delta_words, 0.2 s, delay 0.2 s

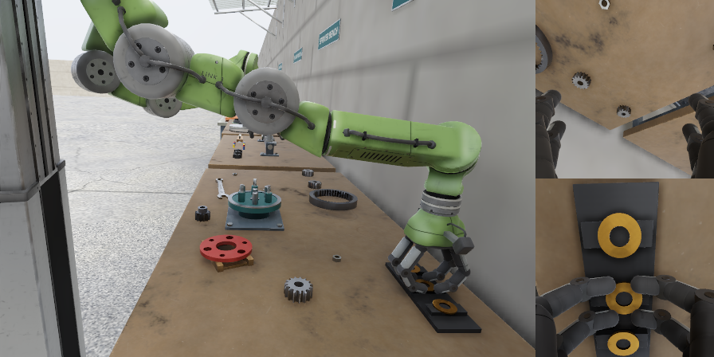R 298 334 527, -1 100 0, -100 -1 -6, 13, tips 18 -15 130, 18 14 130, -18 13 130, -18 -14 130. L 13 153 1194, 34 91 25, -74 9 67, 126, tips 18 74 147, 18 -74 147, -18 -74 147, -18 74 147. Base. Camera 346, 1 26 97, 100 -5 0

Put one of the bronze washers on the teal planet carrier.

R left 3 up 22 away 5 tipright 1 close 13t500501499i500496498m500495498r500506498 L right 0 B500500500
